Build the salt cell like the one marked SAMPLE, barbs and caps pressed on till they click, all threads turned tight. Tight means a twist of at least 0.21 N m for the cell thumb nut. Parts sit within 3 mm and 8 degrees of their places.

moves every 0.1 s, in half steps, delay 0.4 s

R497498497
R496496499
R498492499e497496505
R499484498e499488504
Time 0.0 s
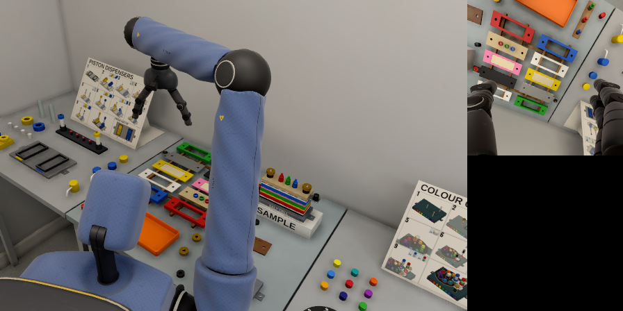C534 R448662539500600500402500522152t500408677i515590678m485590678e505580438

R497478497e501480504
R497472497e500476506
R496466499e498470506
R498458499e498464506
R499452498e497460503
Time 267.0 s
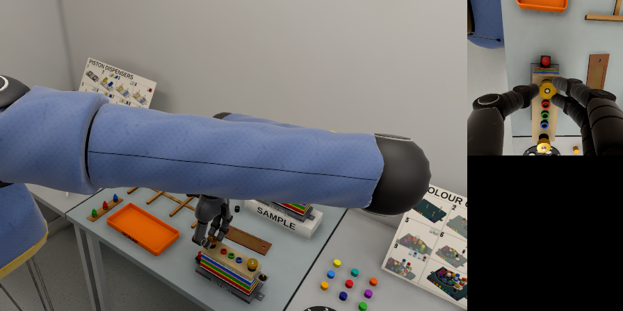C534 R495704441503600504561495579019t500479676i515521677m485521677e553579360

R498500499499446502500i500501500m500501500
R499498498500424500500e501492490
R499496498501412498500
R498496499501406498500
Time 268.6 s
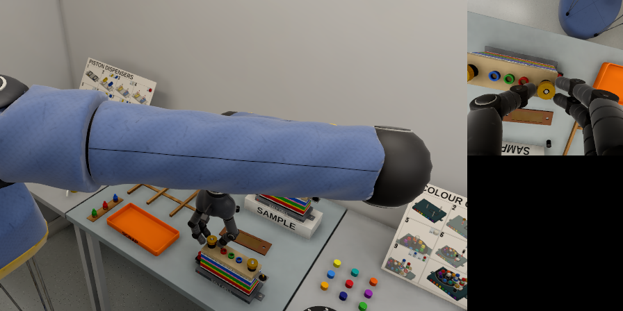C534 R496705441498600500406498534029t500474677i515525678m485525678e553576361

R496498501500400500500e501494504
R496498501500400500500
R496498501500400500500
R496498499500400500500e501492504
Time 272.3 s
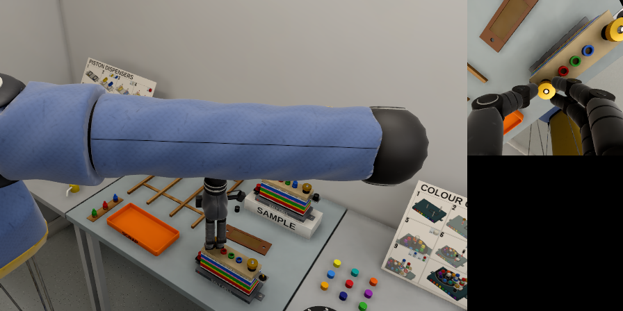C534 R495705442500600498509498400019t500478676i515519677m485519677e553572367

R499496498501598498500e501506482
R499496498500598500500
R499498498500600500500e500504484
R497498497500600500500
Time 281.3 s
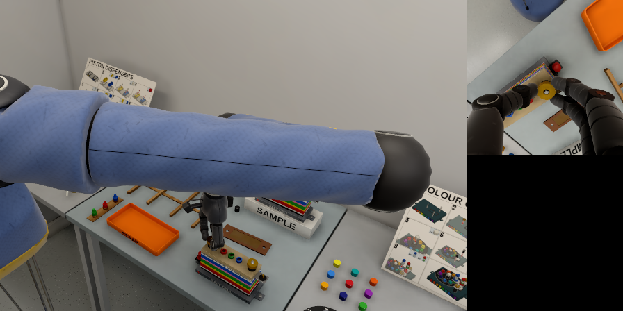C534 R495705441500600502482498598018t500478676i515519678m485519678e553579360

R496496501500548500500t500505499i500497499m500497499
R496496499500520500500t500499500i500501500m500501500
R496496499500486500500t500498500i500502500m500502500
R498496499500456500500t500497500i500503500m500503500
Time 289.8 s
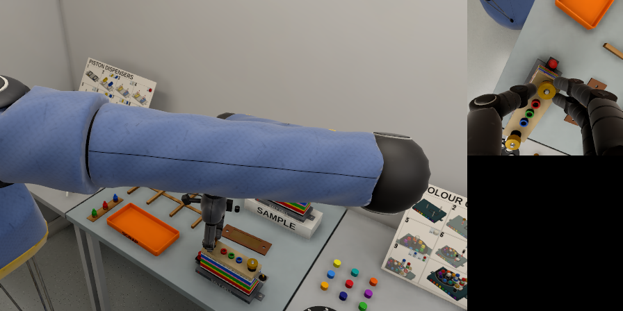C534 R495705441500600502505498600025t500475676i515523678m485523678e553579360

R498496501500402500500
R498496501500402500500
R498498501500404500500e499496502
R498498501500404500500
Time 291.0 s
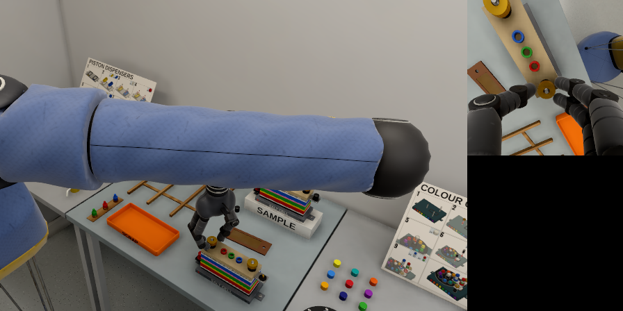C534 R496705442499600499414498450028t500474676i515525678m485525679e553575364

R494498500501402498500
R494498498500402500500e501494502
R496496499500402500500
R496496499500402500500
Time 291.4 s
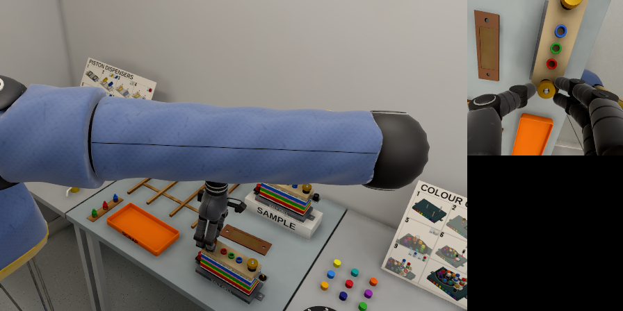C534 R495705442499600498468498405028t500474676i515525678m485525679e553573366

R495498497500404500500e501494498
R495498497500402500500
R496496499500402500500
R496496499500404500500
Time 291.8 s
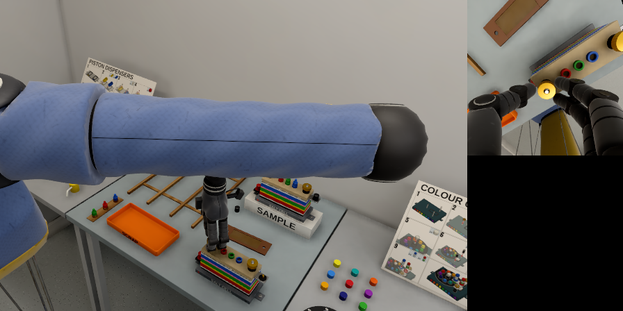C534 R495705442501600498539498408028t500474676i515525678m485525679e553571368

R497496497502404501500e501490490
R497498497502402501500
R497498497500408500500t500504500i500495500m500494499
R497500497500422500500
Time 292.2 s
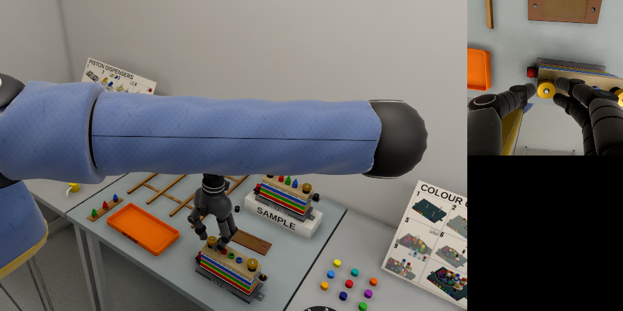C534 R495705442502600499590498457028t500474676i515525678m485525679e553570369

R498500499500442500500m500495500e500498492
R498498499500470500500t500501500i500499500m500499500
R496496499500490500500t500505498i500496498m500496498
Rt500510496i500492497m500493497
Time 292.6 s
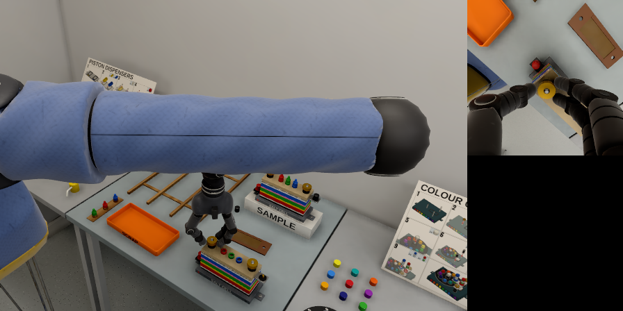C534 R494705441502600500597498524024t500476676i515523678m485522678e553569368

Rt500508497i500494497m500494497
Ri500493498m500494498
hold
hold
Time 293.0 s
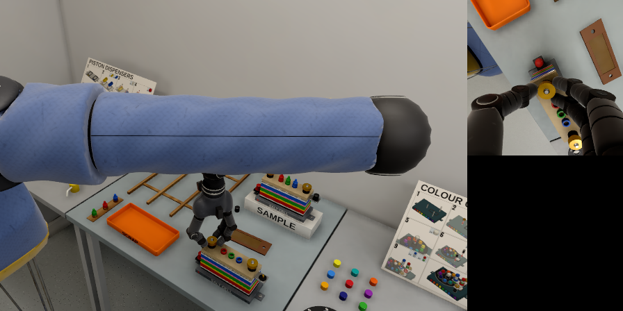C534 R495705441501600501590499543020t500478676i515521678m485520678e553568368

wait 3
R496494501500526500500t500509498i500492498m500492498
R496496501500554500500t500513495i500489496m500489496
R496496501500574500500t500514495i500488496m500488496e501504498
R496496501501588498500t500516493i500486495m500486495
R498496501498594499500t500518492i500485494m500484494
R498496501500596500500t500520491i500483493m500483493e501506496
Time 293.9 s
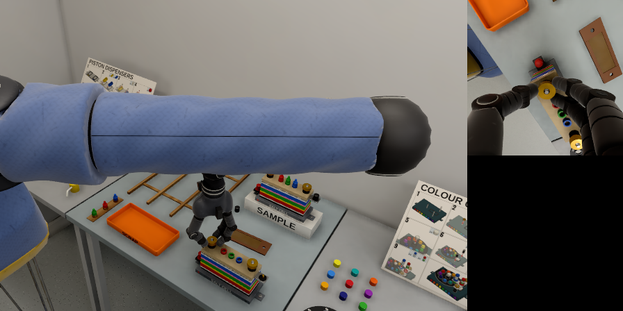C534 R495705441501600501593499537019t500478676i515520678m485520678e553569368

R498496501500596500500
R498494501500596500500i500484494m500483494
R498494499500598500500e503508490
R498496499500600500500
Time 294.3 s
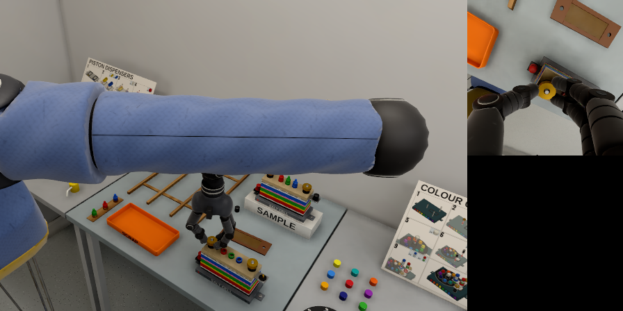C534 R495705442502600499597498477018t500479676i515520678m485520678e553570369

R498496499500598500500
R498496499500600500500t500517493i500486495m500486495
R498496499498600499500t500513495i500489496m500489496
R499496498498598499500t500517493i500486495m500486495e500502492
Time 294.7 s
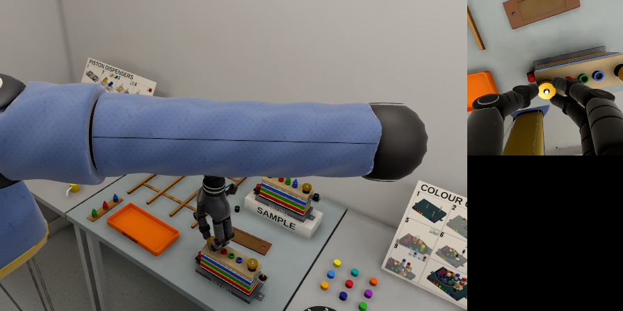C534 R495706442501600499558498418017t500479676i515519677m485519677e553571369

R499496498500600500500t500514495i500489496m500489496
R499496498500602500500t500516493i500488495m500487495
R499496498500602500500t500515494i500489496m500488496
R499496498500600500500t500516494i500488496e497504487
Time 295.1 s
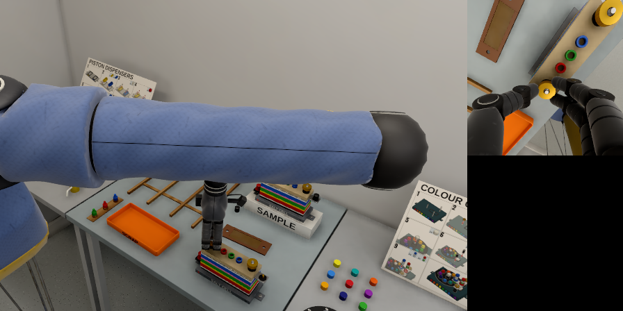C534 R495706442500600498489498401018t500479676i515519678m485519678e553574367

R497496497500600500500t500518493i500487495m500486495
R497496497498600499500t500520491i500485494m500484493e501502488
R497496497498600499500t500521491
R495496497500600500500i500485494
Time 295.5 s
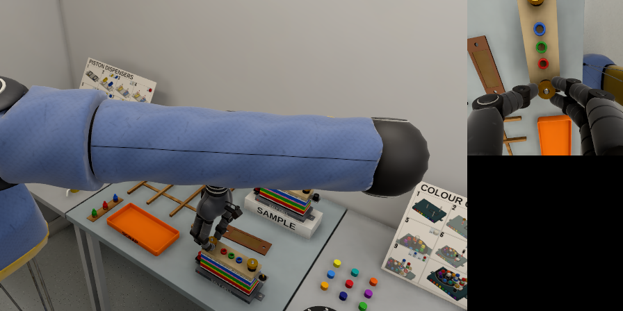C534 R496706442498600499425498434018t500479676i515519677m485519678e553576364

R495496497500598500500t500518492i500487495m500486495e501508480
R495496497500584500500t500521491i500485494m500485494
R494496498500564500500
R494496498500538500500e501502490
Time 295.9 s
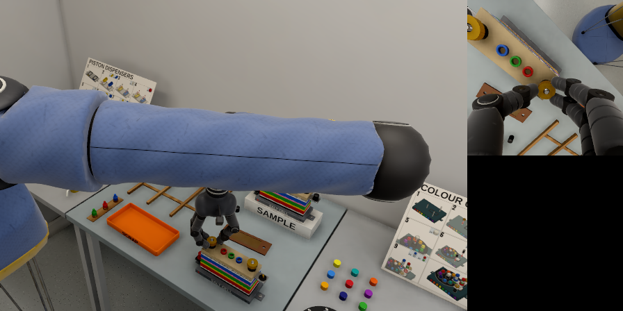C534 R496706442498600500400498501017t500479676i515519677m485518677e553576362

hold
hold
hold
Rt500515494i500489496m500489496
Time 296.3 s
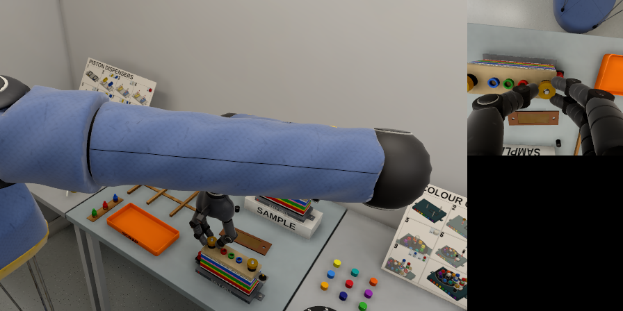C534 R496706441499600501419498558017t500479676i515519677m485519677e553578360

R494496498500502500500t500504499i500497499m500497499
Rt500499500i500501500m500501500
Rt500498500i500502500m500502500
R496498499500492500500t500498500i500503500m500502500
R496498499500484500500t500501500i500499500m500499500
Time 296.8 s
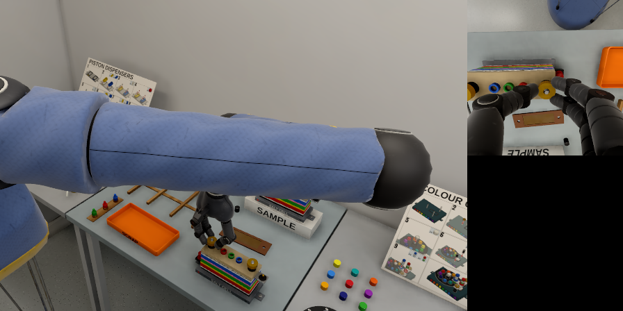C534 R496706441499600501422498563017t500479676i515519677m485519677e553578360

R498498501500480500500t500507498i500495499m500495499
R498498501500480500500t500509497i500493498m500492498
R498498501500486500500t500506498i500496499m500495499
Rt500507498i500495499m500495499
